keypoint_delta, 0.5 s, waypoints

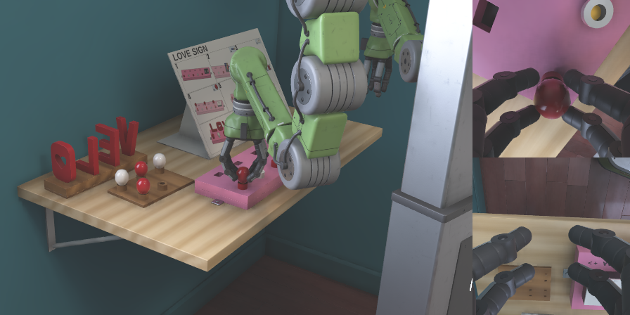R 404 557 1797, 0 100 0, -48 0 -88, 30, tips 18 -23 146, 18 23 147, -18 23 146, -18 -23 147. L 41 658 1433, 0 100 0, 100 0 -9, 19, tips 18 18 146, 18 -18 146, -18 -17 146, -18 18 146. Base. Camera 732, 2 40 92, 100 -4 0

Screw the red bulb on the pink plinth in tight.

R500501500497499497501499505i500500500m500501500r500500500 L500500500489500501513500499t500497500i500509500m500506500r500496500 B500500500
